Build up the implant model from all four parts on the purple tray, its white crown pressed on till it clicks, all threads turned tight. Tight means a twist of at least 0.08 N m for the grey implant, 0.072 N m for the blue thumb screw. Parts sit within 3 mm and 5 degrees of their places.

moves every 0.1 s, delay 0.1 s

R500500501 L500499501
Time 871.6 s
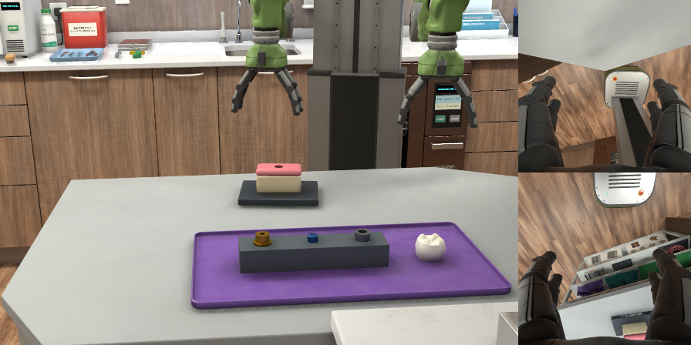C518 R504586632500600500597500475126t518426647i518574647m482574647r482426647e511543706 L595586599500600500403500525126t518574647i518426647m482426647r482574647e605542672

B500501497
L500500501 B502505489
B504511478
B506517466
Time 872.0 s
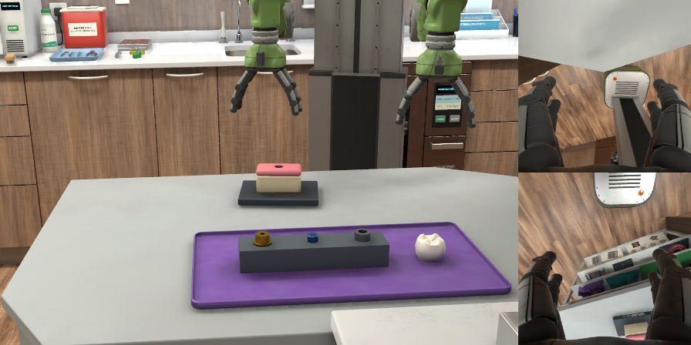C518 R503586633500600500596500473126t518426647i518574647m482574647r482426647e511543706 L593586598500600500404500527126t518574647i518426647m482426647r482574647e605542671

B508522456
R503499499 B510527447
B511531438
B513533431
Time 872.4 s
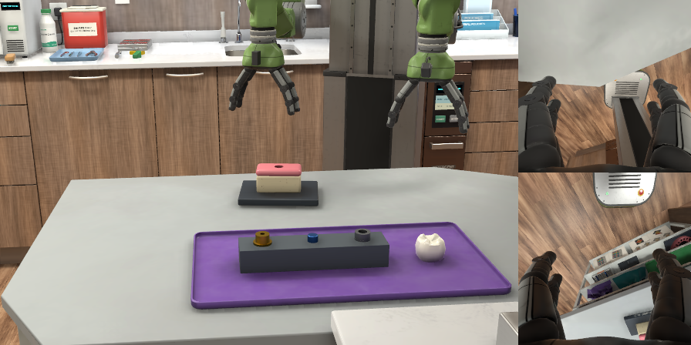C518 R502586636500600500592500460126t518426647i518574647m482574647r482426647e519543707 L586586588500600500408500540126t518574647i518426647m482426647r482574647e608543661

B515536425
B515538421
B515539419
B516539418
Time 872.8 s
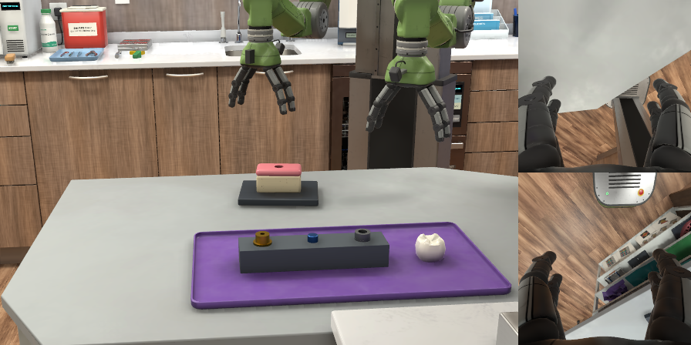C518 R500586641500600500581500441126t518426647i518574647m482574647r482426647e532543707 L572586576500600500419500559126t518574647i518426647m482426647r482574647e609542643

B516539419
B515538421
B514536426
B513534431
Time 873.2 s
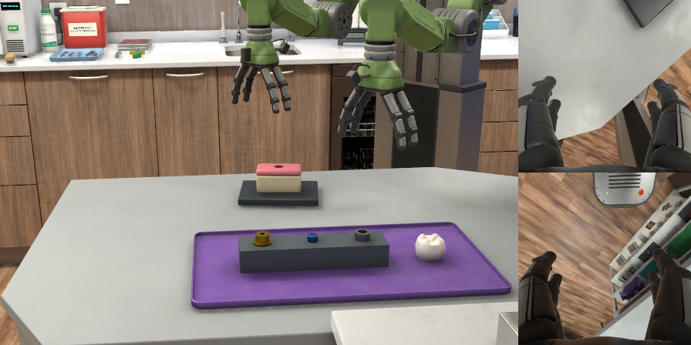C518 R500586646500600500565500424126t518426647i518574647m482574647r482426647e546543703 L555586566500600500435500576126t518574647i518426647m482426647r482574647e606542623

B512530439
B510526447
B508521457
B506516467
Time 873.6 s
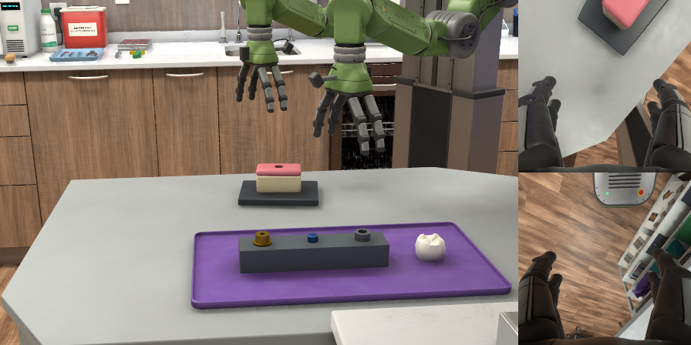C518 R500586649500600500551500414126t518426647i518574647m482574647r482426647e556543698 L541586561500600500449500586126t518574647i518426647m482426647r482574647e600542608

B504510479
B501505490
hold
hold
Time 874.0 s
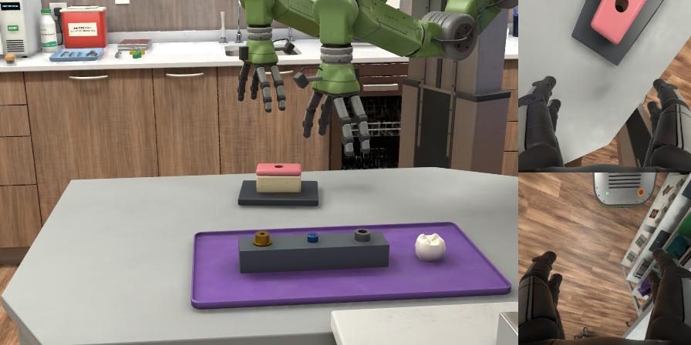C518 R500586651500600500546500411126t518426647i518574647m482574647r482426647e560543696 L536586561500600500454500589126t518574647i518426647m482426647r482574647e598542603

hold
hold
hold
hold
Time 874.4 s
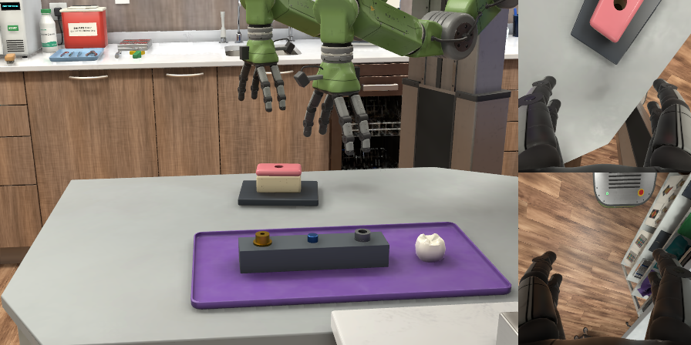C518 R500586651500600500546500411126t518426647i518574647m482574647r482426647e560543696 L536586561500600500454500589126t518574647i518426647m482426647r482574647e598542603

Le499504499
hold
hold
L502499495t500497500i500504500m500504500r500496500
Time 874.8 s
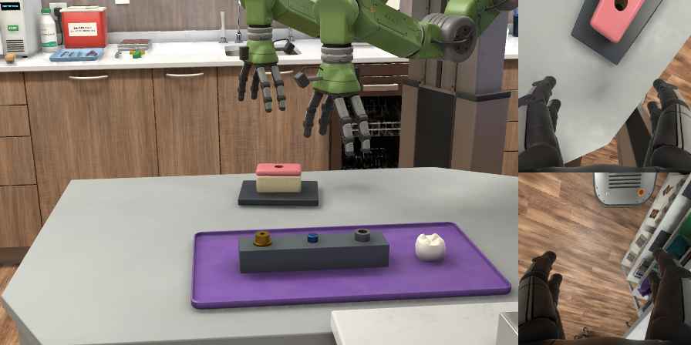C518 R500586651500600500546500411126t518426647i518574647m482574647r482426647e559544696 L536586561500600500454500589126t518574647i518426647m482426647r482574647e598544603

L501499501t500491500i500509500m500509500r500491500
L500499503t500488500i500512500m500512500r500488500
Lt500490500i500511500m500511500r500489500
Lt500493500i500511500m500511500r500489500
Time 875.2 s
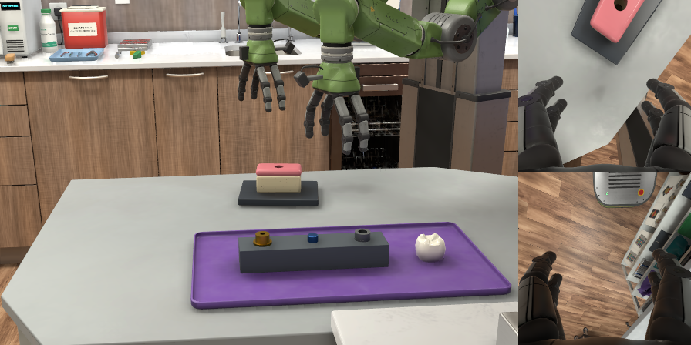C518 R500586651500600500546500411126t518426647i518574647m482574647r482426647e559544695 L536586561500600500454500589110t518563647i518437647m482437647r482563647e598543603

Lt500495500i500511500m500511500r500489500
Lt500495500i500511500m500511500r500489500
Lt500494500i500511500m500511500r500489500
Lt500492500i500511500m500511500r500489500
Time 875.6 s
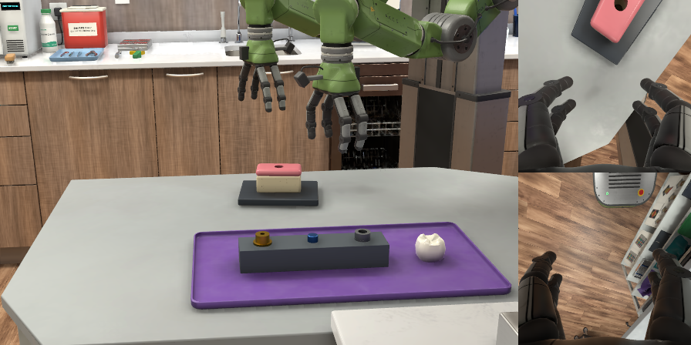C518 R500586651500600500546500411126t518426647i518574647m482574647r482426647e559544695 L536586561500600500454500589089t518555647i518451647m482451647r482549647e598543603

Lt500491500i500511500m500511500r500489500
Lt500491500i500512500m500512500r500488500
Lt500491500i500512500m500512500r500488500
Lt500492500i500512500m500512500r500488500
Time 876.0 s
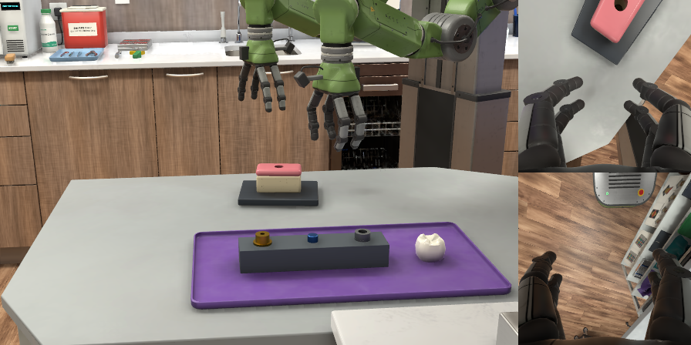C518 R500586651500600500546500411126t518426647i518574647m482574647r482426647e559544695 L536586561500600500454500589064t518544647i518464647m482464647r482536647e598543603

Lt500490500i500506500m500506500r500494500
Lt500488500i500504500m500504500r500496500
Lt500492500
Lt500495498i500511497m500511497r500489497
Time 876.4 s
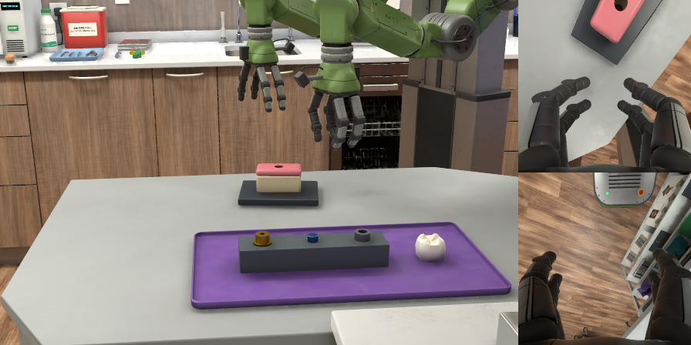C518 R500586651500600500546500411126t518426647i518574647m482574647r482426647e559544695 L536586561500600500454500589042t518531647i518473647m482473647r482527647e598543603

L499500500t500497500i500501500m500501500r500499500
L494500497t500494499i500507498m500507498r500493498
L486499492t500498501i500496501m500496501r500504501
L477499485
